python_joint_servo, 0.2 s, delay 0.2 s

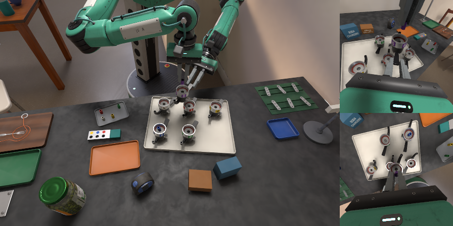R joints 62 60 -49 99 70 -106 -98, 599 -445 204, 9 -11 -99, -80 -61 -1, 11. L joints 67 -11 -84 62 -94 29 -23, 592 -370 121, 11 -87 -49, -99 -13 0, 17. Torso joints 583. Camera 902 -853 655, -41 46 -79, 74 67 0
right.servo_j([1.083, 1.054, -0.859, 1.725, 1.219, -1.848, -1.710])
right.gripper.move(0.011)
left.servo_j([1.178, -0.186, -1.469, 1.076, -1.638, 0.507, -0.408])
left.gripper.move(0.017)
torso.move(0.583)

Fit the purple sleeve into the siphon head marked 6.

right.servo_j([1.050, 1.052, -0.867, 1.722, 1.201, -1.808, -1.708])
right.gripper.move(0.000)
left.servo_j([1.177, -0.185, -1.468, 1.078, -1.638, 0.505, -0.409])
left.gripper.move(0.000)
